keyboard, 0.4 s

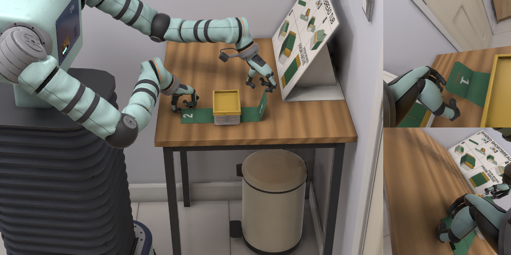R -71 1070 1602, 2 100 1, 88 -2 48, 15, tips 14 20 91, 14 58 92, 5 37 62. L 163 1007 1597, -2 100 2, -85 -3 52, 23, tips 13 -13 91, 14 -60 90, 5 -37 63. Base. Camera 1868, -3 58 82, 100 5 0

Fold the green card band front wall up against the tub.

R> x1 L> a19 r4 index -1 -4 2
